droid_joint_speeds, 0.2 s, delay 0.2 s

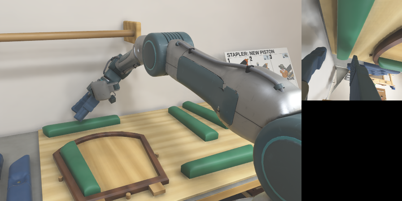R joints -19 74 37 -133 -78 75, 687 413 73, -28 66 -69, -94 -34 5, 67. Torso joints 129. Base. Camera -205 245 446, 94 -11 -34, -11 -99 0

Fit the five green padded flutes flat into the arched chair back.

[0.01, 0.07, 0.02, 0.01, 0.06, -0.07, 0.26, 0.000, 0.000, 0.000, 0.00]
